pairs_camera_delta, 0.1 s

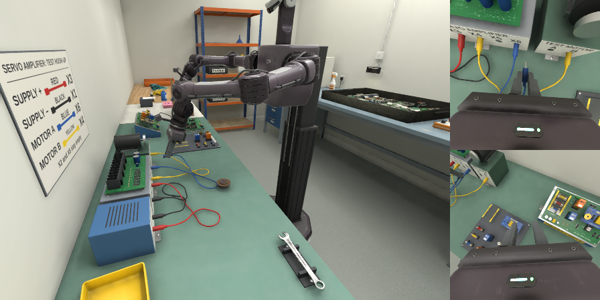R -299 -299 1290, -41 90 -16, -79 -27 55, 32. L -246 18 933, -37 90 25, -38 -39 84, 11. Base. Camera 505, 0 -91 -43

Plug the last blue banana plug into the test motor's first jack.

L: position x=-21 y=-9 z=+38 rotation rx=+0.4 ry=+2.6 rz=+1.5 grip=-11 | base forward=+0 left=+0 turn_left=+0.0
